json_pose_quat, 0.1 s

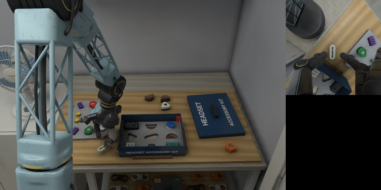R 506 -139 88, -1 22 -98, 90 42 8, 39, tips 0 -30 176, 30 126 156, 0 32 179, -30 123 159. Base. Camera -302 -151 943, 77 -15 -63, -22 -98 -3
{"arm": {"position": [0.506, -0.139, 0.088], "rotation": [0.064, -0.532, -0.840, -0.088], "gripper": 0.039, "thumb": [0.000, -0.030, 0.176], "index": [0.030, 0.126, 0.156], "middle": [0.000, 0.032, 0.179], "ring": [-0.030, 0.123, 0.159]}, "base": [0.000, 0.000, 0.000]}

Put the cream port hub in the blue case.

{"arm": {"position": [0.506, -0.139, 0.087], "gripper": 0.035, "middle": [0.000, 0.027, 0.179], "ring": [-0.030, 0.126, 0.155]}}
